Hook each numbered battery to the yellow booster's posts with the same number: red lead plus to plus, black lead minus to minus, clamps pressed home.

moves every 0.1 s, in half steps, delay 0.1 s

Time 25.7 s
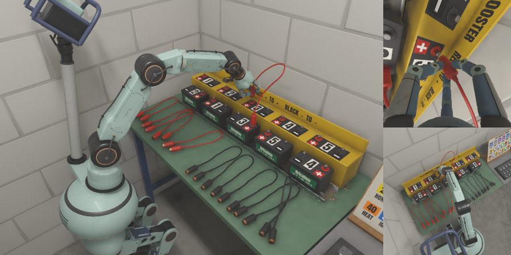C537 R566686560548580536563440549020t500484646i517509647m483508647e457624504

R504516504493500505500
R502520502
R500518500
R498514500
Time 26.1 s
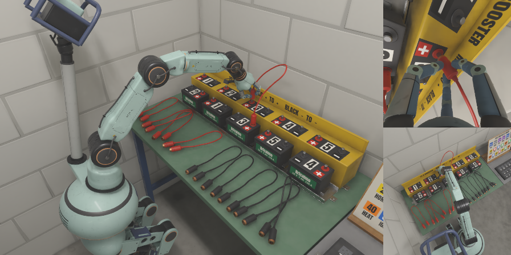C537 R567690560546582534565443551020t500484646i517509647m483508647e459626505

R500508500
R500504500
hold
hold
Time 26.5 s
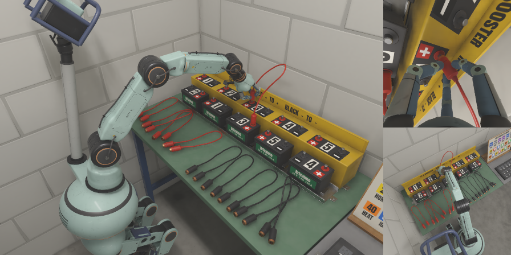C537 R567691560546582534565443551020t500484646i516509647m483508647e459626505

R500510500
R500518500
R500524500
R502528502498500502500
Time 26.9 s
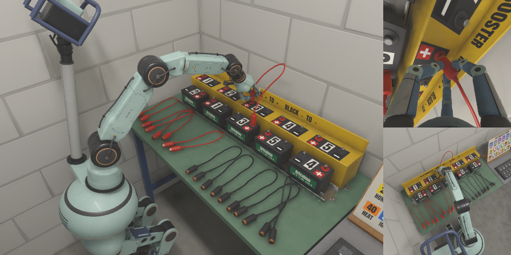C537 R567693560547582534564442550019t500485646i517510647m484509647e459626505

R502528502
R502532502t500519490i470481479m530483479
R502532500t500519489i470481479
hold
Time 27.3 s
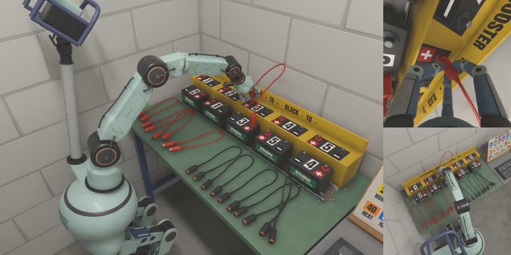C537 R566693560547581534564442550019t500487645i517512647m484512647e459626505

R504528502
hold
R504528502
R502526502
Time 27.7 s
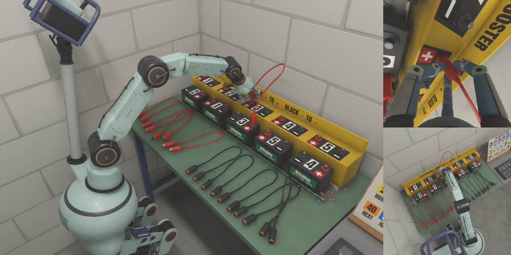C537 R566694560547582534564442550019t500487645i517512647m484511647e459626505

R504530502
R504530502
hold
hold
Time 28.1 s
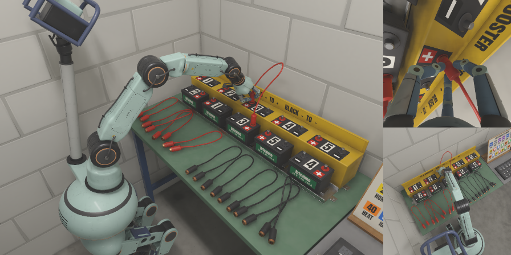C537 R566694560547581534564442550019t500488644i517512647m484512647e459626505

hold
R504514500498500502500t500516491i472482482m527482482
R502502500t500507497i486491494m513491494
R500496500500500500500t500500499i500501500m500501500
